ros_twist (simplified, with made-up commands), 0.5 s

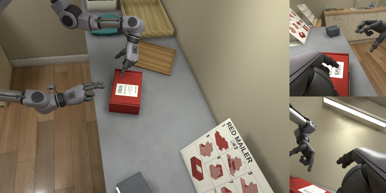R 414 -138 160, 68 51 -53, 58 8 81, 96, tips 15 -12 123, 26 105 124, 5 106 126, -11 40 66, -27 38 59. L 500 56 153, -49 -16 -86, -46 88 9, 72, tips 15 12 123, 26 -105 124, 5 -44 74, -11 -40 66, -27 -38 60. Base. Camera 611 -737 986, 4 60 -80, 99 10 12

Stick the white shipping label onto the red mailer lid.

right_twist: {linear: {x: 0.000, y: 0.000, z: 0.000}, angular: {x: 0.00, y: 0.00, z: 0.00}}
right_gripper: {position: 0.096}
right_thumb: {thumb_x: 0.000, thumb_y: 0.000, thumb_z: 0.000}
right_index: {index_x: 0.000, index_y: 0.000, index_z: 0.000}
right_middle: {middle_x: 0.000, middle_y: 0.000, middle_z: 0.000}
right_ring: {ring_x: 0.000, ring_y: 0.000, ring_z: 0.000}
right_little: {little_x: 0.000, little_y: 0.000, little_z: 0.000}
left_twist: {linear: {x: 0.006, y: 0.114, z: 0.071}, angular: {x: 0.03, y: -0.04, z: -0.02}}
left_gripper: {position: 0.072}
left_thumb: {thumb_x: 0.000, thumb_y: 0.000, thumb_z: 0.000}
left_index: {index_x: 0.000, index_y: 0.000, index_z: 0.000}
left_middle: {middle_x: 0.000, middle_y: 0.000, middle_z: 0.000}
left_ring: {ring_x: 0.000, ring_y: 0.000, ring_z: 0.000}
left_little: {little_x: 0.000, little_y: 0.000, little_z: 0.000}
cmd_vel: {linear: {x: 0.000, y: 0.000}, angular: {z: 0.000}}
